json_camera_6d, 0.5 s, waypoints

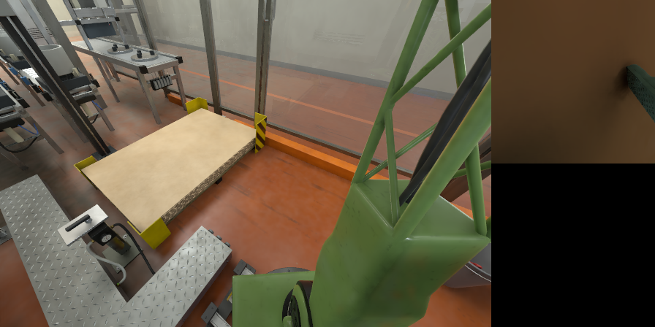R 118 -724 88, -33 -45 -83, -68 73 -12, 104. Base. Head -3 44. Camera 1089, 0 -72 -69
{"arm": {"position": [0.118, -0.724, 0.088], "rotation": [-0.659, -0.519, 0.545, -0.676, 0.727, -0.125], "gripper": 0.104}, "base": [0.000, 0.000, 0.000], "head": [-0.053, 0.767]}

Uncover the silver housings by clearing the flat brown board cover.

{"arm": {"position": [0.115, -0.726, 0.086], "rotation": [-0.670, -0.497, 0.551, -0.662, 0.736, -0.142], "gripper": 0.104}, "base": [0.007, 0.010, 0.169], "head": [-0.052, 0.768]}
